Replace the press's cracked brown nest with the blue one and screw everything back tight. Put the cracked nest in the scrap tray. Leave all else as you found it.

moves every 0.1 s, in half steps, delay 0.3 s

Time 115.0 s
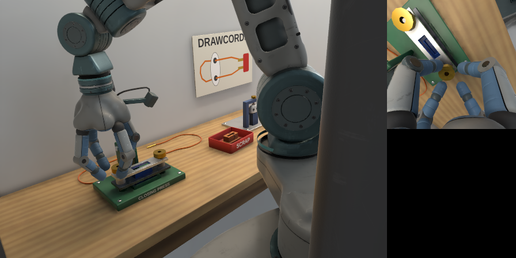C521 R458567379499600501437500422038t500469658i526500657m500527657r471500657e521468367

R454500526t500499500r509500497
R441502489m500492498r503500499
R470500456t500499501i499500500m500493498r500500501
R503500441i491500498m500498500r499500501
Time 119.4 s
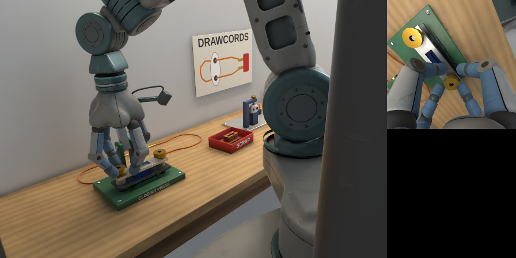C521 R460567386499600500438499422040t500476656i526500657m500535659r472500657e522469369

R507500443t500499500i490500497m500498499
R546500464i491500498
R556502501t500509497i497500499m500501500
R537500541t500508498r501500500
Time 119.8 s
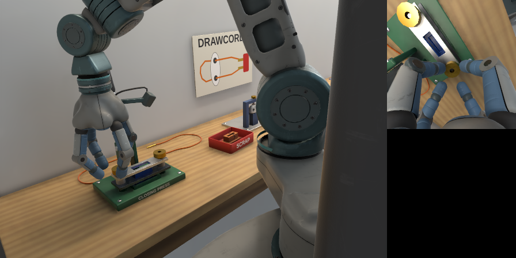C521 R454567381500600501437501423042t500466659i529500657m500527657r474500656e518469368

R500504554t500503499i501500500r508500497
R459500537t500500501r509500497
R446502500m500493498r503500499
R461502462t500499500m500493498
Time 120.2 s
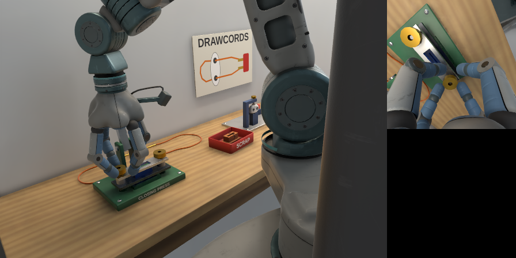C521 R460567385499600500438499422039t500476656i526500656m500534659r471500657e522468369

R491500464t500499500i491500498m500498500r499500501
R523500492i490500497
R532500503t500505498i493500498
Rt500504498
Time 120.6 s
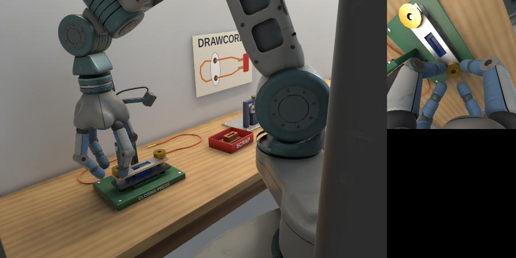C521 R453567383500600500437500422039t500469658i530500658m500527657r474500656e516469368

Rt500499500i501500500r499500500
Ri503500501
Ri504500501m500501500
Ri503500501r499500501
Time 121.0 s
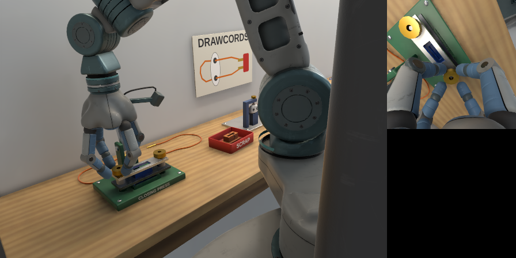C521 R457567383500600500437500422035t500474656i524500656m500528657r473500657e520469368

Rt500503501i497500501m500495500r503500501
R500502500t500504501i497500501m500495500
Rt500505500i496500500m500495500r505500500
R500502500t500506500i495500500m500495500r506500500
R500502500t500506500i495500500m500495500r506500500
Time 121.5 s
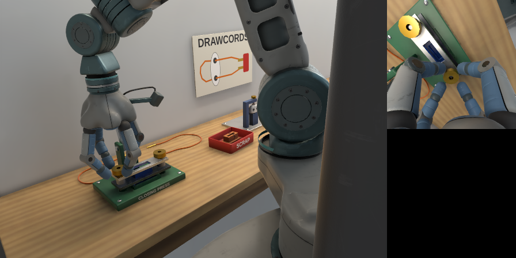C521 R457567383500600500437500422034t500474658i526500657m500526658r473500658e520469368

R500502500t500500499i495500500m500495500r506500500
Rt500506497i494500497m500493497r507500497
Rt500516491i478500487m500478487r523500486
R500502500500502500500t500526485i465500476m500465476r536500475
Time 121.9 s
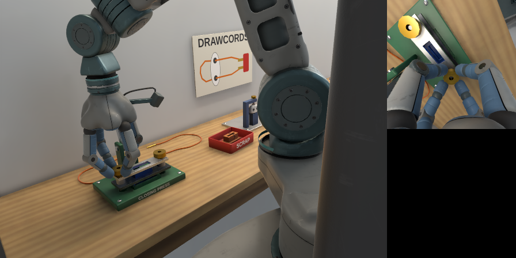C521 R457567383500600500437500422025t500478658i522500658m500522658r478500659e520469368

R500502500500512500500t500528483i461500472m500461472r540500471
R500500500502526501500
R501500498504544501500
R500500497506556502500
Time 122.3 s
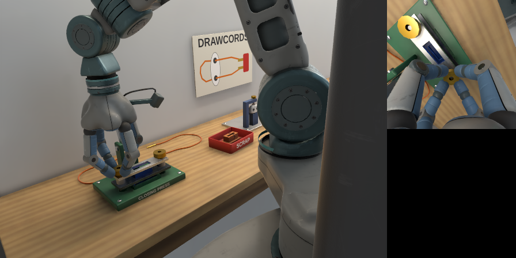C521 R457568383500600500435500424021t500480657i520500657m500520657r480500657e519469368

R500500497506562502500
R500500497505564504500
R501500498503566502500
R500500500500566503500
